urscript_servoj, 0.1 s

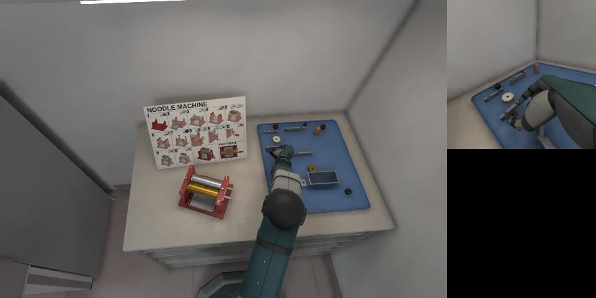R joints 53 47 97 -19 59, 508 -543 52, 70 -8 -71, -11 -99 0, 20, tips 15 22 124, 16 71 126, 6 43 74. Torso joints 567. Base. Camera 155 -1 1012, 43 -30 -85, -56 -83 0
servoj([0.9333, 0.8237, 1.6876, -0.3367, 1.0219])
rq_move(201)
set_thumb([0.015, 0.022, 0.124])
set_index([0.016, 0.071, 0.126])
set_middle([0.006, 0.043, 0.074])
set_torso([0.567])
set_base([0.000, 0.000, 0.0000])

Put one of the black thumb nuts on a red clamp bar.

servoj([0.9255, 0.8834, 1.6512, -0.3677, 1.0239])
rq_move(202)
set_thumb([0.015, 0.022, 0.125])
set_base([0.000, 0.000, -0.0006])
